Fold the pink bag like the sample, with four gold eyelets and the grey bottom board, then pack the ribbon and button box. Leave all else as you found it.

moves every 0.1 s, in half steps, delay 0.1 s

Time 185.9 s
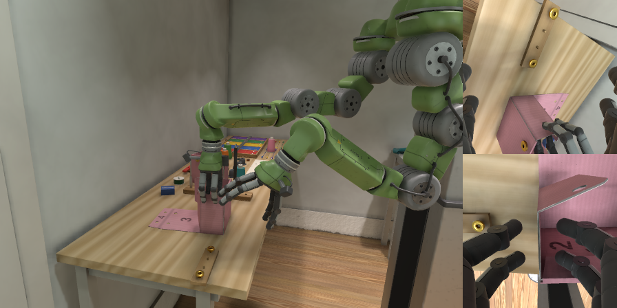C514 R485591467500600500514500599032t519476646i518524647m482524647r482476647e556518497 L510581425443582508419446477126t519574647i518426647m482426647r482574647e615564427

hold
Rt500505500i500494500m500495500r500505500
hold
Rt500505500i500494500m500495500r500505500
Rt500505500i500494500m500495500r500505500
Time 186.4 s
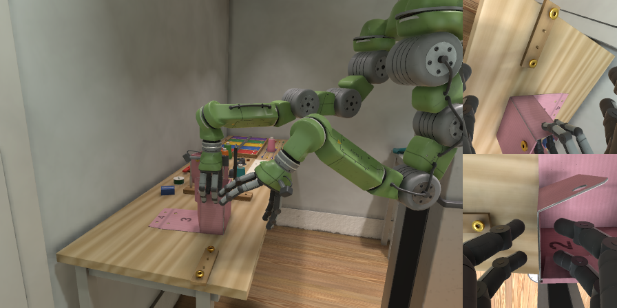C514 R485591467500600500514500599025t519479646i518520647m482521647r482479647e556518497 L510582425443582508419446477126t519574647i518426647m482426647r482574647e615564427

Rt500505500i500494500m500495500r500505500
Rt500505500i500494500m500495500r500505500
Rt500505500i500494500m500495500r500505500
Rt500505500i500494500m500495500r500505500
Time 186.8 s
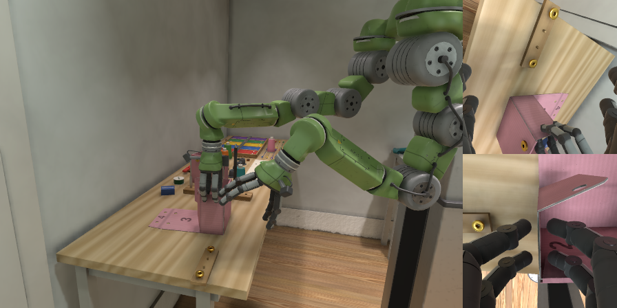C514 R485591467500600500514500599013t519485646i518514647m482515647r482485647e556518497 L510581425443582508419446477126t519574647i518426647m482426647r482574647e615564427

Rt500505500i500494500m500495500r500505500
Rt500505500i500494499m500494500r500505500
Rt500505500m500494500r500505500
Rt499500500i500499500m500495500r500506500
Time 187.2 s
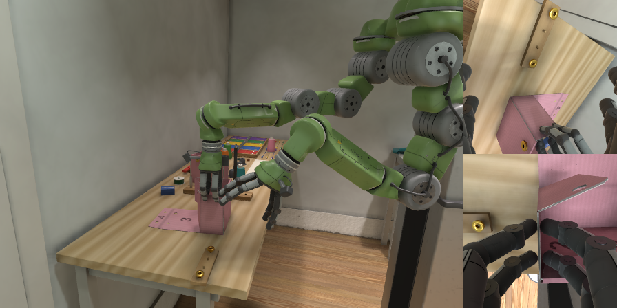C514 R485591467500600500514500599000t519491647i518508647m482509647r482490647e556518497 L510582425443582508419446477126t519574647i518426647m482426647r482574647e615564427

Rt500506497i500489495m500491495r500510495
Rt500518489i500472483m500474483r500526484
Rt500529481i500459469m500461470r500538470
Rt500530479i500458466m500459467r500540468
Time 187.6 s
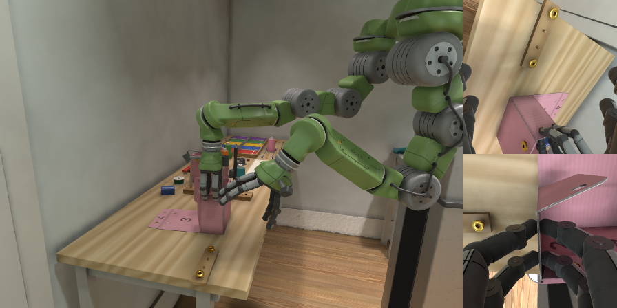C514 R485591467500600500514500599000t518493646i518506646m482506646r482493646e556518497 L510582425443582508419446477126t519574647i518426647m482426647r482574647e615564427

Rt500529480m500460468r500539469
Ri500459467
Rm500460469r500539470
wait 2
R517496512500486500500 Lt500494500i500506500m500506500r500495500
